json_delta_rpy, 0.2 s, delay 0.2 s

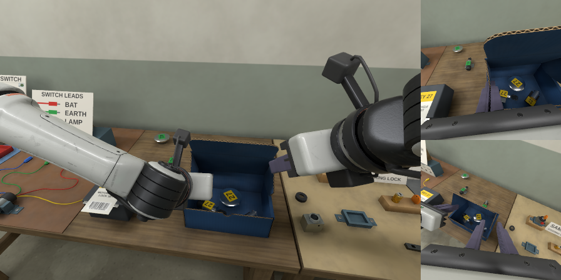R 465 -91 1075, 63 20 -75, 34 -94 4, 34. L 514 114 948, 73 2 -69, 5 -100 2, 2. Base. Camera 157 13 1326, 82 12 -56, 15 -99 0

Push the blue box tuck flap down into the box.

{"right": {"position": {"x": 11.6, "y": 6.5, "z": 24.1}, "rotation": {"roll": -1.4, "pitch": -0.7, "yaw": 8.3}, "grip": 0.33}, "left": {"grip": 0.00}}
